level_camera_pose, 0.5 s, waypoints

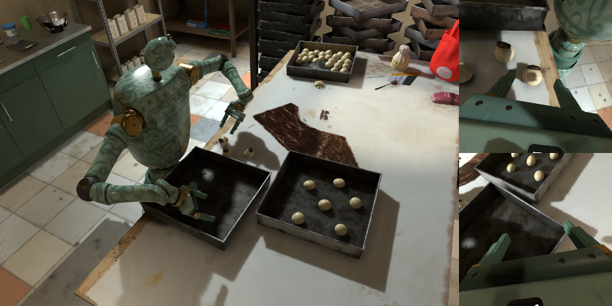R -153 1019 860, 69 69 22, 30 0 -95, 110. L -89 1131 1506, -54 70 -47, -66 0 75, 79. Base. Camera 1211, -4 66 75, 100 6 0
R462755465569569522530500405110 L478783626446570453434500575079 B500500500

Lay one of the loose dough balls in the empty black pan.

L476790625446570453434500576079
